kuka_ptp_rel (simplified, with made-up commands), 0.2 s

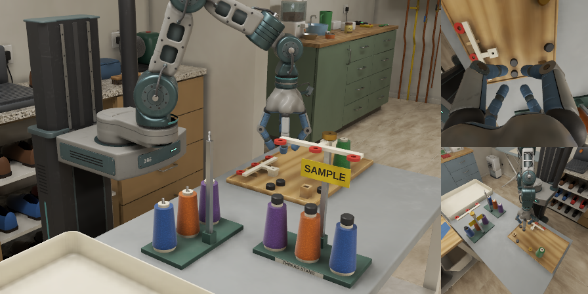R joints 9 -48 11 115 0 55 98, 487 189 939, 0 0 -100, 52 -85 0, 43, tips 0 -31 157, 31 0 157, 0 31 157, -31 0 157. Torso joints 574. Base. Camera 1131 -1015 1398, -55 77 -33, 81 58 1

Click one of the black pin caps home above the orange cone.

PTP_REL {A1 -0.06, A2 -0.08, A3 2.77, A4 2.06, A5 -0.04, A6 -4.84, A7 0.19}
GRIP(42.5)
